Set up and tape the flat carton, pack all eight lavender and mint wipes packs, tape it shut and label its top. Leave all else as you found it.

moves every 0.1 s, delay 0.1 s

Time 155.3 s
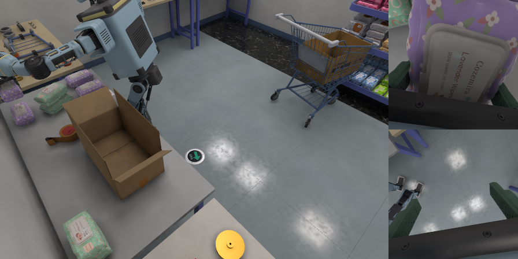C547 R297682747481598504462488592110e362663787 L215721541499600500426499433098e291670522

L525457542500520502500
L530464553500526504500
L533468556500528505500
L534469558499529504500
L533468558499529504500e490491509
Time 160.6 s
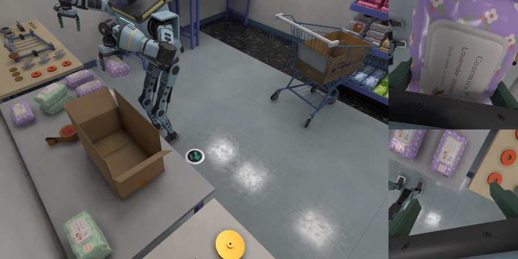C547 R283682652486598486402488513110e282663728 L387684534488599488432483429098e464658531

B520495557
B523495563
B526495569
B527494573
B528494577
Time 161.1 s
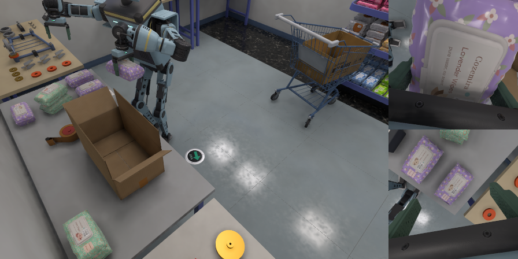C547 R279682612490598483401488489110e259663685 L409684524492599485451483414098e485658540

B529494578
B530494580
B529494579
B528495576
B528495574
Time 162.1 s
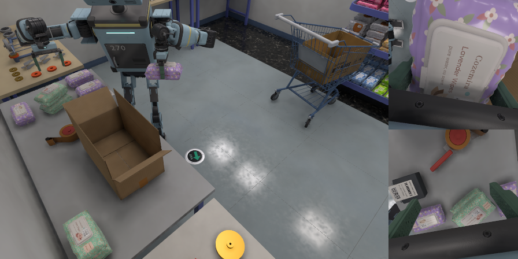C547 R305682530501598481421488440110e250663583 L462684521500599483502483401097e519658574

L500499501 B512497532
B508498522
B505499513
hold
hold
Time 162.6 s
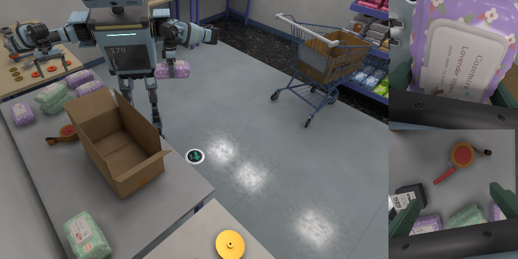C547 R312682520502598481426488434110e253663568 L469684523501599483510483402097e522658580

hold
hold
hold
hold
hold
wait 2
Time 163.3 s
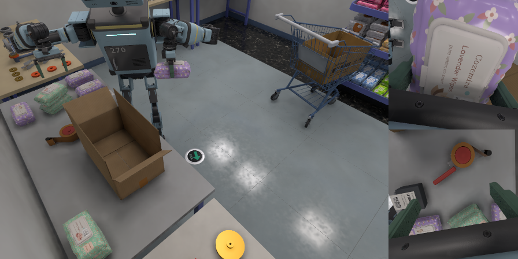C547 R312682520502598480426488434110e253663569 L469684523502599483509483402097e522658580

R471515504502500500500
R443530507503500500500
R431535510503500500500
R432534510504500501500
R433534509504500501500
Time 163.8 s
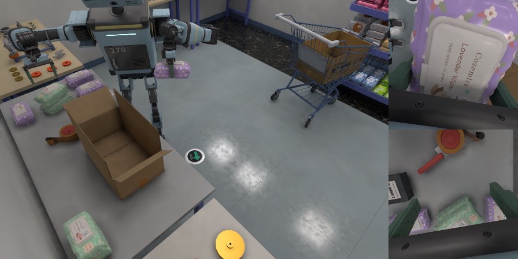C547 R285696524502599486426492433110e243663594 L469684523502599483509483402097e522658580

R434534509504500501500
R433534510504501501500
R433534509503500501500e499494521
R433534509503500501500e499500515
R434534509504500501500e500500505
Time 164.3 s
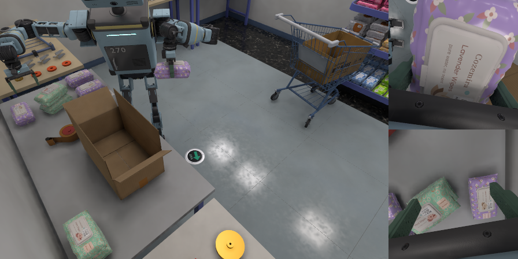C547 R245717530501600494426497433110e242659610 L469684523502599483509483402097e522658580

R434534509504500501500e500501498
R438537509504500501500
R448536506502500501500
R463540504502500501500
R478541501
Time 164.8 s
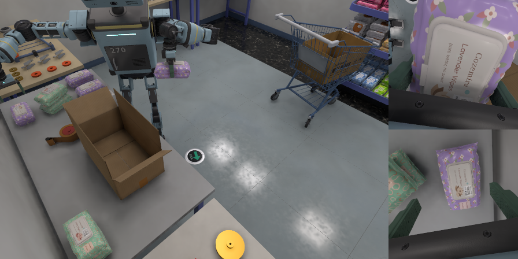C547 R218735534500600500426500433110e242661605 L469684523502599483509483402097e522658580

R489542500
R493544500
R493541500
R496525500
hold
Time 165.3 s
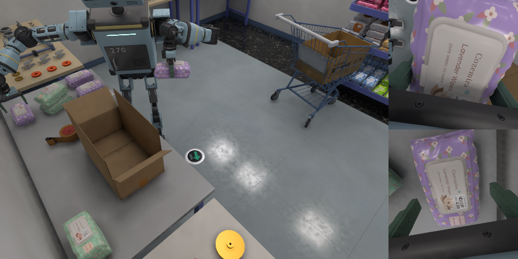C547 R213756534500600500426500433110e243667597 L469684523502599483509483402097e522658580

hold
R500499499
hold
hold
hold
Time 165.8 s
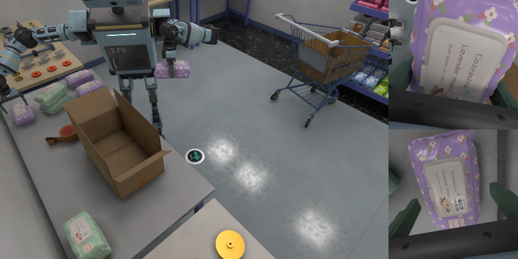C547 R213756534500600500426500433110e243668597 L469684523502599483509483402097e522658580

hold
hold
hold
R501505507497503504500
R502510513494505508500
R502512511492503509500
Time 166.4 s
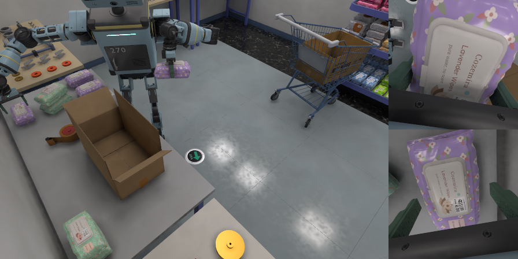C547 R213757536496600497424495435110e242665601 L469684523502599484509483402097e522658580

R502513504493501508500
R500513501494500507500
R499511499495500505500
R496506497
R494504495501500500500
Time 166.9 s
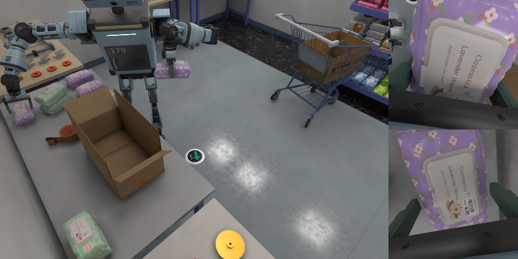C547 R214763537483598486424478438110e242664604 L469684523502599483509483402097e522658580

R494506496506500494500
R497508497509500489500
R498510498510500487500
R499511499511500487500
R501511500510500487500
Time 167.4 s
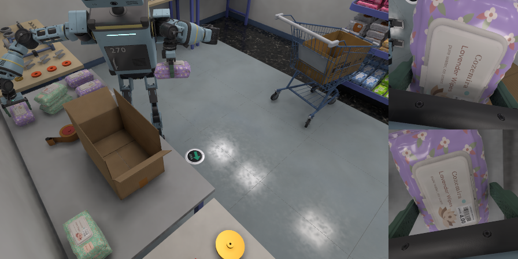C547 R212768536502600502423503437110e244673592 L469684523502599483509483402097e522658580

R502510501509500488500
R504507503506500493500
R505505504
R503506504497500504500
R501509502494500508500
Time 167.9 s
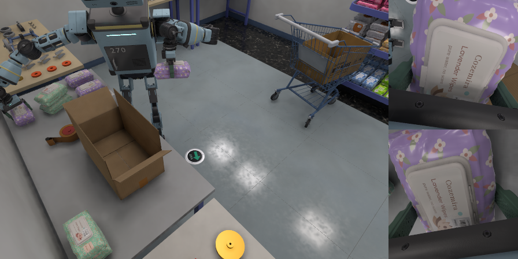C547 R213771537513599510424516438110e247678586 L469684523502599483509483402097e522658580

R500511501493500510500
R500511501493500509495
R500506501495500505500
R501503501
R501502501500500500495
